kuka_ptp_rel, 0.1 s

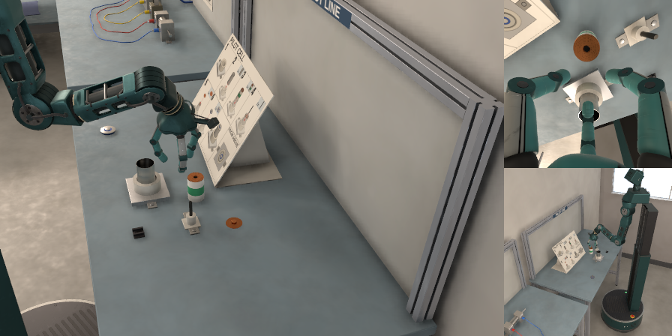R joints 45 3 109 30 -84 135, 367 -212 118, 0 1 -100, -100 -7 0, 56, tips 0 -36 152, 32 18 153, -32 18 153. Torso joints 840. Base. Camera -298 -1124 887, 58 57 -58, 72 -69 4

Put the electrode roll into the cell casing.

PTP_REL {A1 0.25, A2 1.57, A3 -2.93, A4 0.20, A5 1.07, A6 -0.90}
